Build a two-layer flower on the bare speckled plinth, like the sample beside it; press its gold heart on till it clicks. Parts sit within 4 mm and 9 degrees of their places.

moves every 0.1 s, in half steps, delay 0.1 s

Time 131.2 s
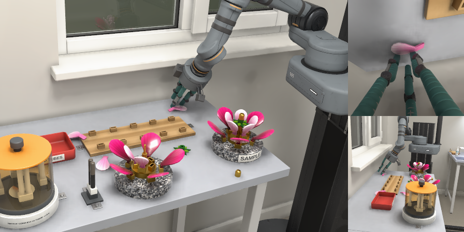C528 R519680616470584546448526419030e567566593

R509500456
R509500460
R506502470
R503500482
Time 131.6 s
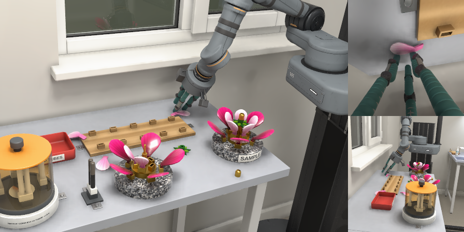C528 R521679607470584546448526419030e568567588

R503500488
R502496494
R504488498
R509474491
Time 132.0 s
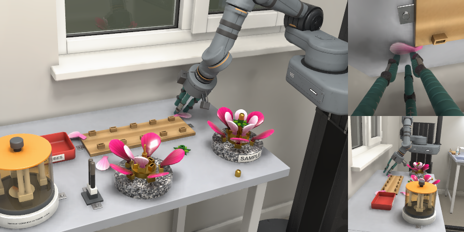C528 R522679604470584546448526419030e568566587

R511464483
R509474487
hold
hold
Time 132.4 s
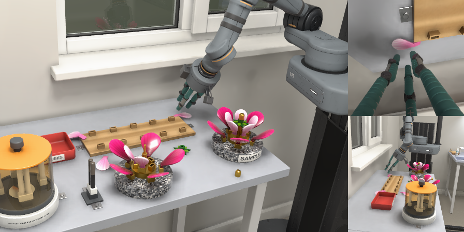C528 R524673602470584546448526418030e571561586

hold
R504494494494512504500
R509488493485522507519
R506490494481526509500
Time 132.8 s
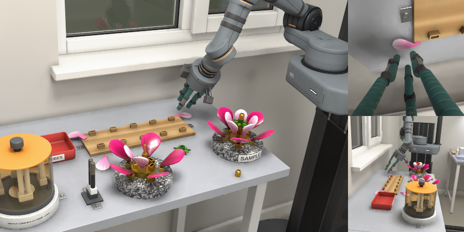C528 R524672601472585544441521422030e572560587

R506494496479530509500
R504498496479532509500
R504498496479532509500
R504498496479530509500
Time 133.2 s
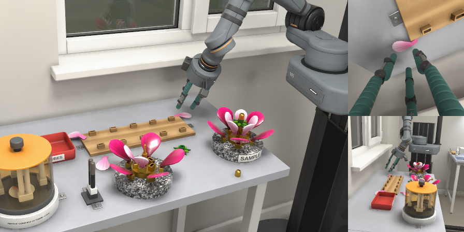C528 R526671600475590537424505436049e573558592

R504498498482530507500
R504498498482532505500
R504500498482532505500
R504500498482532505500
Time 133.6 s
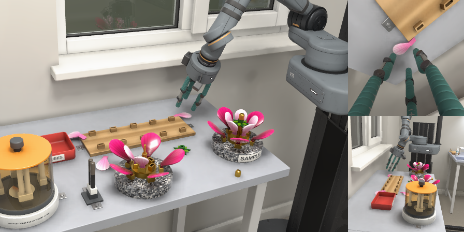C528 R526671600478593530412495453049e574556596

R504500498482532505500
R504500498482534503500
R504502496482534501500
R504502496482532501500
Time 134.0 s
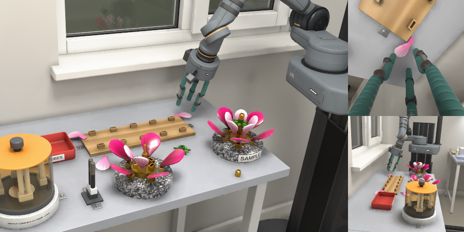C528 R527671599483596521403487481049e575555599

R504500498484532501500
R504500498484534501500
R504502498484534501500
R504502498484534499500
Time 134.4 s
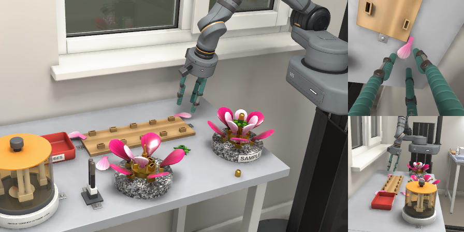C528 R528671599486598514401485505049e575555603

R504502496484534499500
R504504496484534497500
R504506498486532497500
R504510498486530497500
